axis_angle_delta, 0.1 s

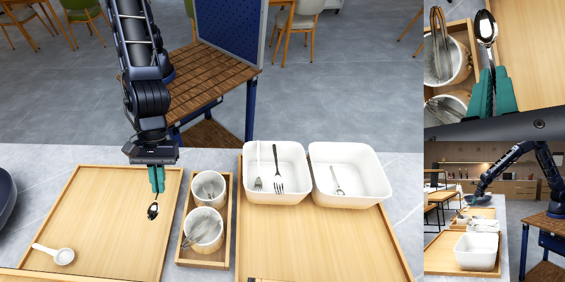R 515 659 172, 35 36 -86, 73 -68 1, 6. Camera 567 1003 674, -37 -55 -74, -77 63 -8

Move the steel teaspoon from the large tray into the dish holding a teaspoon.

position: -6.6 4.0 1.8; rotation: -0.33 -0.02 0.94 2.1; gripper: 0.7
